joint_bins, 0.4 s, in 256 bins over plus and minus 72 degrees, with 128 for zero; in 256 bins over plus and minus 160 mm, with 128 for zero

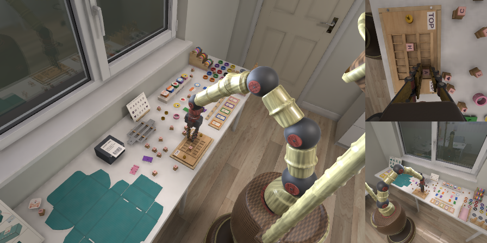R joints -3 23 29 89 0 39 -105, 613 33 51, -1 0 -100, 95 32 -1, 22. Torso joints 123. Base. Camera 21 688 1085, 50 -48 -72, -64 -77 7

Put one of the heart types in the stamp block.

128 127 128 128 128 129 128 43 128 128 128 128
